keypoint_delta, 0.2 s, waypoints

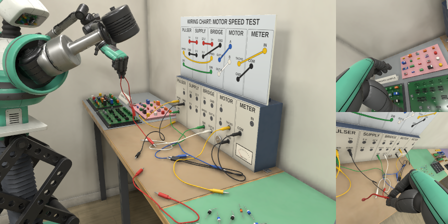R -201 226 1208, 4 99 10, 91 1 -42, 0, tips 14 43 125, 16 52 126, 6 45 63, -10 43 56, -22 42 51. L -321 157 1489, 0 100 0, -70 0 -71, 96, tips 15 12 123, 21 -106 124, 4 -106 125, -13 -107 122, -28 -104 102. Base. Camera 510, 0 31 95, 100 1 0

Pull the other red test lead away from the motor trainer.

R502496498501501501501501500t504524490i505478490m500500500r500500500l500500500 L500500500 B500500500
